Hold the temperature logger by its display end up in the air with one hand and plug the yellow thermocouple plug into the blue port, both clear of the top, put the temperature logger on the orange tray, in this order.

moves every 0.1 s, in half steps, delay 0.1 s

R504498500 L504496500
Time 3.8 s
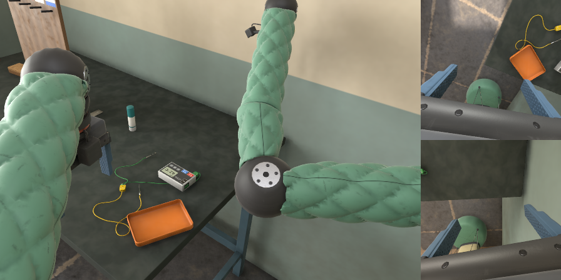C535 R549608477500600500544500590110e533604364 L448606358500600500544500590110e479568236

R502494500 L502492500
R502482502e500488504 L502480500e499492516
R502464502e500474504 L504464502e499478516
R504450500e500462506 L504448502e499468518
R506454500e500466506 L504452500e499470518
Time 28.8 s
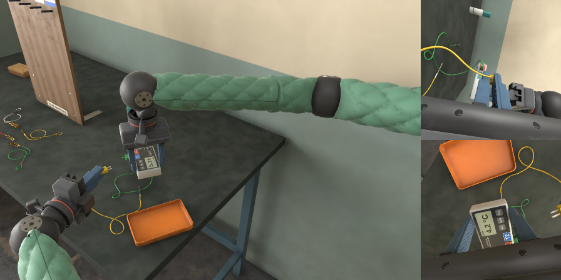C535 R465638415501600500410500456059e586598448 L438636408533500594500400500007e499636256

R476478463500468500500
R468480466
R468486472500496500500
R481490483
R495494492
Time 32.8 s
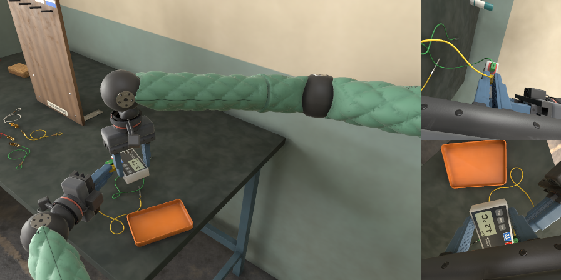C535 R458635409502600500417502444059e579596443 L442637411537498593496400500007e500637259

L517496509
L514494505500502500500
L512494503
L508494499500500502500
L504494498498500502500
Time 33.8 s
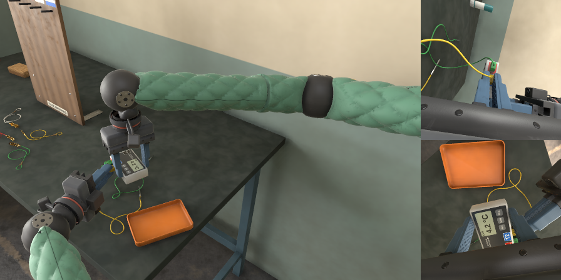C535 R457635408501600499418500443059e579596443 L442637411535500594498400500007e500637257

hold
L500496496
hold
L500496496498500500513
hold
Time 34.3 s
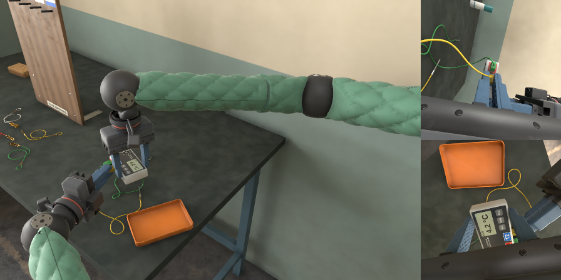C535 R457635408501600499418500443059e579596443 L442637410535500594498400501013e500637257

hold
hold
L495496480500500500505
L483496447
L473496422500500500515e494500464
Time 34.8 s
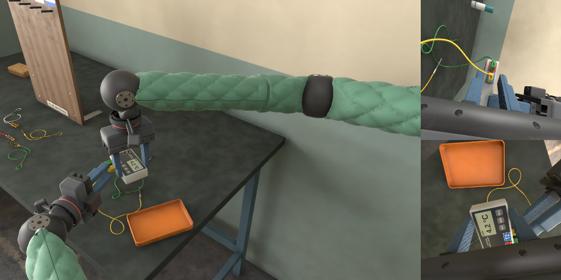C535 R457635408501600499418500443059e578596443 L440637406535501594498400501025e500637254

L473496418e494498462
R505498490500508500500 L480494439e495496480
R511502481500526500500 L492496472e498496506
R516506475502544500500 Le501496520
R520506473502556500500
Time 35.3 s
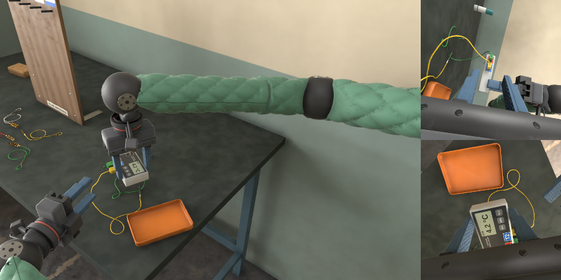C535 R459636405501600500409500458059e579598443 L435637394535500594498400501040e499637244

R520506471500562502500 L504496502
R518506473500568502500e493524486
R516506473500568500500e491522485 L502496500
R516506473502570500500e491524483
R514510475502568500500e493530480 L502496498
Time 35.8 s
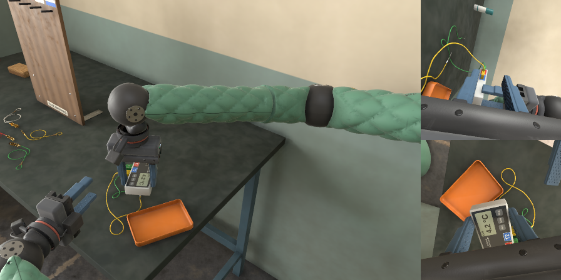C535 R463639398500600500401500517059e581604442 L435637394535500594498400501040e499637245

R515510477502570500500e495532480
R515512479500570500500e495532480
R515514479500568502500e497532482
R515518479502566502500
R515522479502566500500
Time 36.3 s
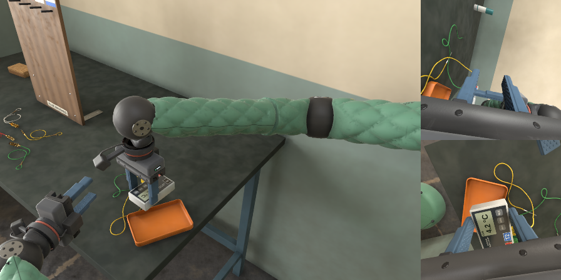C535 R467644392499600501435499576059e582612439 L436637394535500594498400501040e499637245

R513528481500556500500
R511532483500542500500
R509536487500524500500
R509538489500510500500
R508530494
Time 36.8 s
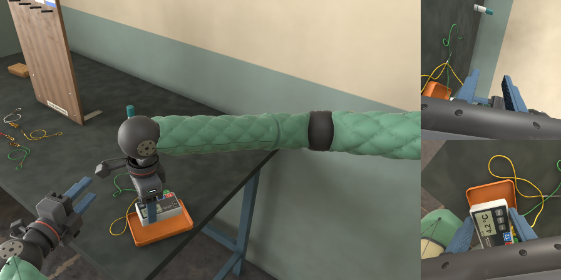C535 R469654388500600501457499590059e584620436 L435637394535500594498400501040e499637245

hold
R502498500500500500500
hold
hold
hold
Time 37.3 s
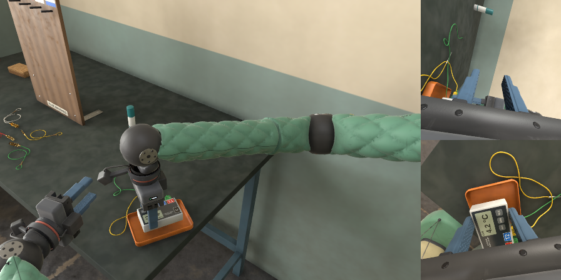C535 R469655388500600501457499590059e584621436 L435637394535500594498400501040e499637245

hold
R504496502 L504496502
hold
hold
L502498500
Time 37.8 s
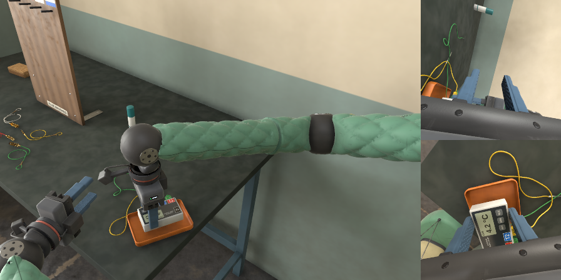C535 R469655388500600501457499590059e585621436 L436637394535500594498400501040e499637245

hold
R502498498
R502508496
R502520496
R502526496
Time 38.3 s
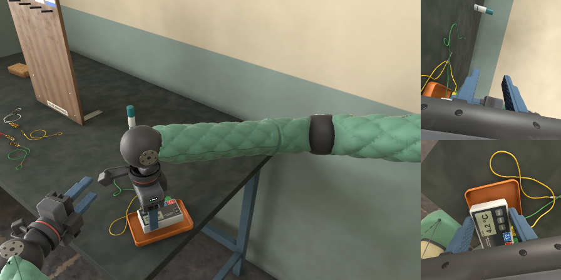C535 R469657388500600501457499590059e585622436 L436637394535500594498400501040e499637245

R502524498
R504518498
R502512500500502502500
hold
hold
